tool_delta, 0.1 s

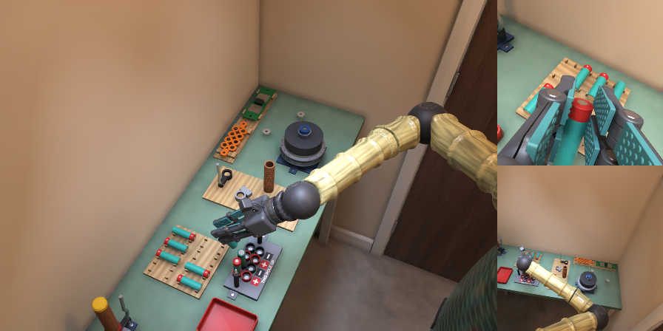R -68 1023 658, -80 60 3, 12 10 99, 20. Base. Camera 1195, 0 76 65, 100 0 0

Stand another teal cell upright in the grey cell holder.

R477483474510523493491 B500500500
